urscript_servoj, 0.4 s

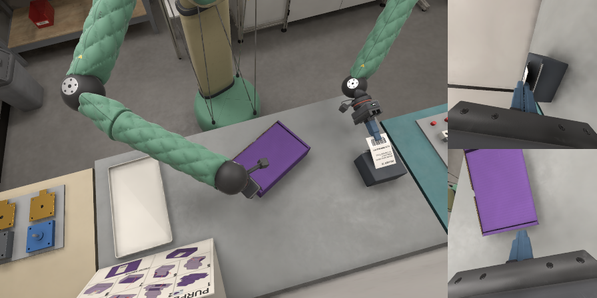R joints 60 54 -68 87 91 -79 -71, 827 -365 992, -5 34 -94, 99 16 0, 0. L joints 78 35 -118 93 -30 -48 35, 935 110 961, 93 -29 -20, -19 6 -98, 0. Torso joints 852. Base. Camera 1020 -512 1802, -39 16 -91, 53 84 -8
servoj([1.0449, 0.9357, -1.1830, 1.5242, 1.5918, -1.3758, -1.2340]) # right
rq_move(255) # right
servoj([1.3678, 0.6170, -2.0530, 1.6273, -0.5172, -0.8427, 0.6080]) # left
rq_move(255) # left
set_torso([0.852])
set_base([0.000, 0.000, 0.0000])

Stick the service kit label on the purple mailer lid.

servoj([1.0446, 0.9341, -1.1834, 1.5195, 1.5912, -1.3757, -1.2361]) # right
servoj([1.4514, 0.6002, -2.0821, 1.7923, -0.2813, -0.9774, 0.4660]) # left
set_base([0.000, 0.000, -0.0009])
